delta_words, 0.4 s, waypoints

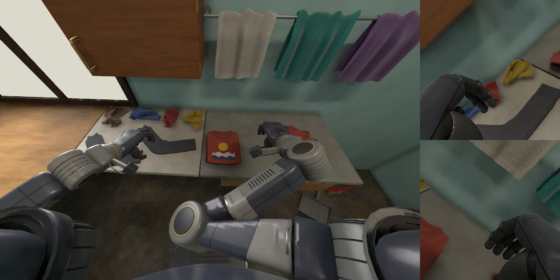R 201 424 331, 0 94 34, 0 -34 94, 47, tips 15 16 124, 21 78 125, 4 78 125, -13 78 122, -27 80 110. L -241 445 309, 9 94 33, -24 34 -91, 52, tips 15 -13 124, 23 -80 125, 6 -80 126, -10 -40 66, -22 -39 60. Base. Head 0 52. Camera 1407, 0 79 62, 100 0 0

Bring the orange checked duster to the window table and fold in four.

R right 0 close 1t500501500i500500500r500500500l500499500 L right 0 open 1t500500500i500500500m500500500r500500500l501500500 B514382390
